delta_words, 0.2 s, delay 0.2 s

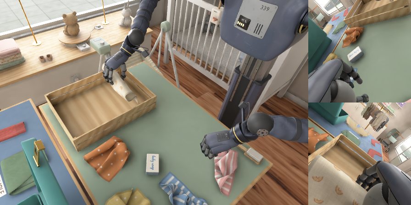R -162 661 765, -14 98 -11, -77 -18 -61, 42, tips 17 6 124, 21 64 126, 3 63 126, -13 61 122, -27 58 109. L 233 697 418, 0 100 0, 100 0 -5, 13, tips 15 -27 124, 15 -67 125, 6 -43 74, -10 -40 66, -21 -39 59. Base. Camera 1604, 2 72 69, 100 -3 0

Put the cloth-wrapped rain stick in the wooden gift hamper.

R left 15 down 11 near 12 tipleft 1 close 15t499525497i499487496m500493497r500495498 L right 0 close 1t500501500i500501500m500500500r500500500l500500500 B500500500
